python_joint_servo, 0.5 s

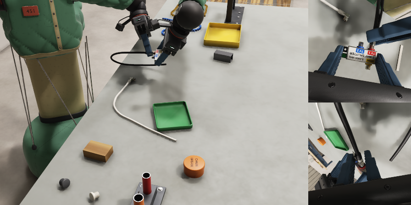R joints 115 -10 -104 104 -114 85 -134, 614 351 97, 73 3 -68, -65 31 -69, 20. L joints -39 129 28 104 147 -82 90, 655 378 98, -44 -34 -83, -86 42 28, 62. Torso joints 507. Camera 1733 27 700, -78 23 -58, 31 95 -3
right.servo_j([2.015, -0.166, -1.817, 1.822, -1.997, 1.477, -2.338])
right.gripper.move(0.020)
left.servo_j([-0.681, 2.250, 0.480, 1.816, 2.571, -1.426, 1.578])
left.gripper.move(0.062)
torso.move(0.507)

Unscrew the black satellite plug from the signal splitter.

right.servo_j([1.911, -0.064, -1.708, 1.795, -1.833, 1.361, -2.414])
left.servo_j([-0.682, 2.252, 0.481, 1.815, 2.571, -1.425, 1.578])
left.gripper.move(0.053)
